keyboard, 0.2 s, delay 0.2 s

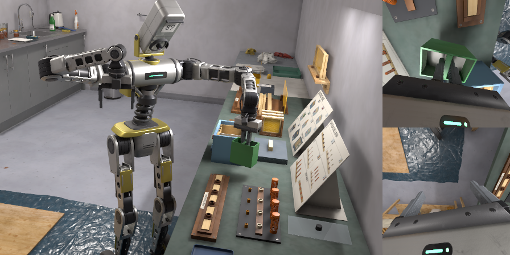R -264 482 1548, 0 100 0, 100 0 8, 110. L 281 664 1666, 0 100 0, -84 0 54, 12. Base. Camera 810, 2 34 94, 100 -6 0

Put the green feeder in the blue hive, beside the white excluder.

L> a10 r37 w27 q3 x12
